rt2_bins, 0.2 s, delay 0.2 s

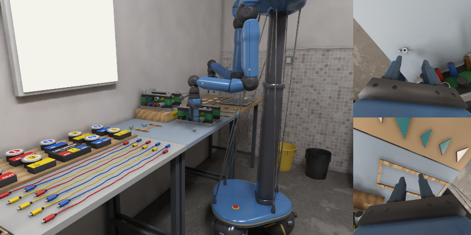R 286 -461 161, 0 0 -100, -98 -17 0, 34. L 362 174 82, 0 -1 -100, 47 -88 0, 54. Base. Camera 197 1708 456, 17 -96 -23, -98 -17 -1

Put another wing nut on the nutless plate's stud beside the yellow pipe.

0 128 128 128 128 128 128 161 127 132 121 128 130 131 109 128 128 128
